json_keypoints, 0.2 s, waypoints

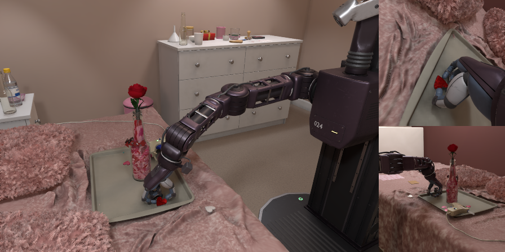R 674 -50 3, -21 5 -98, 95 -23 -21, 15, tips 13 21 90, 14 58 91, 5 38 54, -10 38 96, -18 35 44. Camera 861 524 514, -39 -82 -42, -91 42 1
{"arm": {"points": [699.2, -55.8, 120.4, 658.0, -45.7, 6.8, 691.0, -53.6, -0.5], "thumb": [13.5, 20.6, 90.1], "index": [14.1, 58.3, 91.4], "middle": [5.3, 37.5, 53.7], "ring": [-9.7, 38.0, 95.7], "little": [-18.2, 34.9, 44.2]}}

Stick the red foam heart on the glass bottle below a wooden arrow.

{"arm": {"points": [700.0, -54.8, 119.5, 665.1, -47.4, 4.5, 684.7, -51.4, 0.1], "thumb": [14.1, 22.8, 89.3], "index": [14.2, 55.1, 90.5], "middle": [5.3, 37.1, 54.2], "ring": [-9.7, 38.2, 95.8], "little": [-18.1, 34.9, 44.2]}}
